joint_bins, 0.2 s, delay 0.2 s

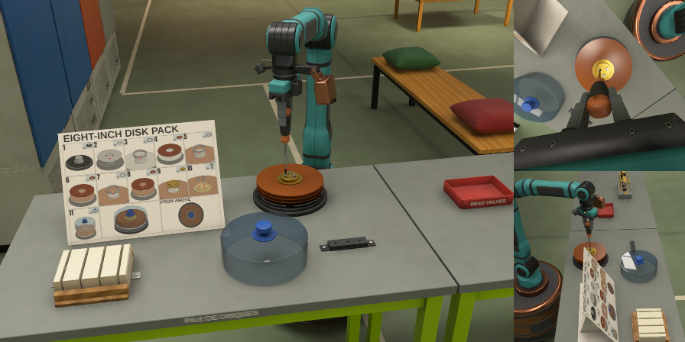R joints 5 -5 89 0 96 -80, 592 -50 256, 1 0 -100, -96 27 -1, 31. Base. Camera 1937 138 814, -87 -18 -47, -18 98 -3

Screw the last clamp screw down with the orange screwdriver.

128 128 130 128 126 128 50 128 128 128
